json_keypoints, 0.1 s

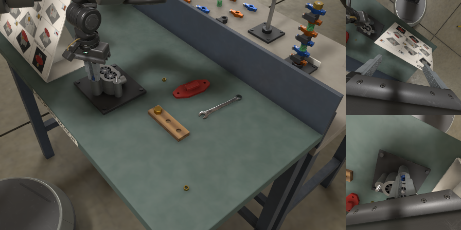R 371 -296 83, 0 0 -100, -25 97 0, 12. L 457 -8 447, 0 0 -100, 0 100 0, 110. Base. Camera -260 -934 803, 61 34 -72, 50 -86 2
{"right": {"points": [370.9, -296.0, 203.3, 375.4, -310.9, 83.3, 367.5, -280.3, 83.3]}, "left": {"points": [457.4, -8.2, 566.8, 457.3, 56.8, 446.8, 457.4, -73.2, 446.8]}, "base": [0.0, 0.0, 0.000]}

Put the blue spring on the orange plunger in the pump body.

{"right": {"points": [371.0, -296.2, 203.1, 377.4, -318.4, 83.1, 365.8, -273.2, 83.1]}, "left": {"points": [457.2, -8.2, 566.8, 457.2, 56.8, 446.8, 457.2, -73.2, 446.8]}, "base": [-0.1, 0.0, 0.000]}
